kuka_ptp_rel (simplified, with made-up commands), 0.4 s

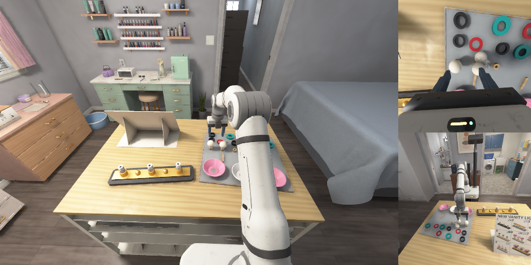R joints -7 43 76 0 62 1, 695 72 943, -1 0 -100, 10 -100 0, 68. Torso joints 471. Base. Camera 9 153 1514, 78 2 -63, 3 -100 0

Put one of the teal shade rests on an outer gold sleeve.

PTP_REL {A1 5.73, A2 11.23, A3 -18.37, A4 0.08, A5 7.24, A6 -5.56}
